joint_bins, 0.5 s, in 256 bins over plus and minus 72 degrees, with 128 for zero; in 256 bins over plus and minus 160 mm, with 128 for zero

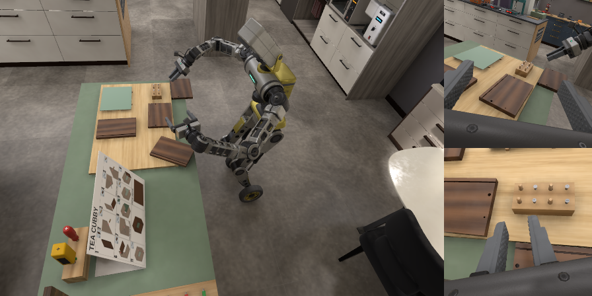R joints 54 66 -49 120 52 -67 -138, 519 -272 1008, 72 11 -69, 15 -99 -1, 25. L joints 54 36 -17 70 -62 78 -60, 573 197 1137, 25 -97 -7, -97 -25 0, 100. Torso joints 401. Base. Camera 737 1092 2019, -27 -58 -77, -95 30 11

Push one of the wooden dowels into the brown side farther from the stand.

130 105 120 98 115 132 123 57 128 128 128 128 128 128 128 233 128 128 128 128
